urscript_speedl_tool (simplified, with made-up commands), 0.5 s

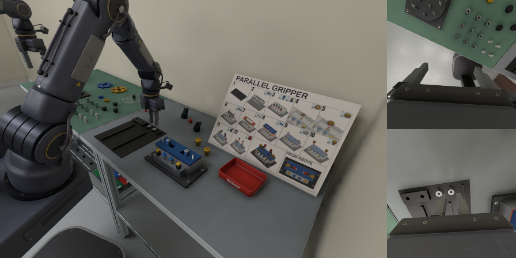R -160 441 753, 0 100 1, 71 1 -70, 24. L -690 264 905, 0 100 0, 94 0 -35, 110. Base. Camera 494, 2 53 85, 100 -4 0

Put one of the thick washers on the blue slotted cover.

right: speedl(in_tool([0.002, -0.002, 0.050, 0.00, 0.00, 0.00]), a=5)
right: rq_move(200)
left: speedl(in_tool([0.001, 0.000, 0.000, 0.00, 0.00, 0.00]), a=5)
left: rq_move(0)
set_base([0.000, 0.000, 0.000])
